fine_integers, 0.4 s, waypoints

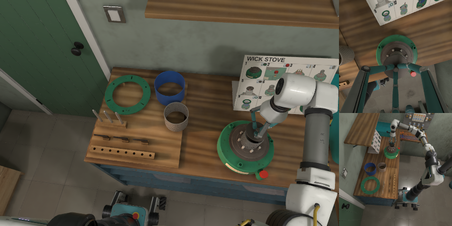R 465 -595 1102, 0 1 -100, -73 -68 0, 11, tips 0 -10 199, 11 6 199, -11 6 199. Base. Camera 109 -331 1893, 44 10 -89, 14 -99 -4
46471,-59546,110241,-28757,12515,50,1077,0,-992,19869,1078,644,19909,-1112,648,19881,0,0,0

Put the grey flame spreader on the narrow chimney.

46554,-60141,109041,-28780,12515,39,0,0,-83,19579,-272,-130,19365,210,-118,19334,1,-5,1
